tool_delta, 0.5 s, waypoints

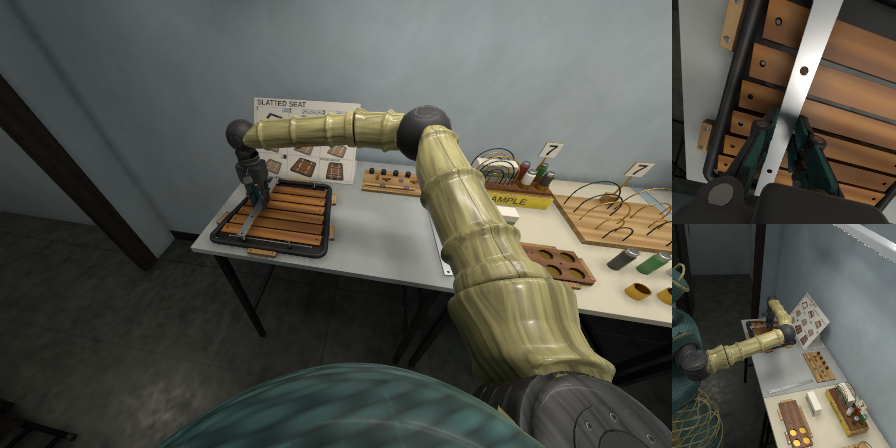R -263 542 662, 0 100 0, 98 0 -18, 24. Base. Head -18 45. Camera 594, 0 71 71, 100 0 0

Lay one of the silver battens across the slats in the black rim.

R500500517500500500477 B500500500 E501500
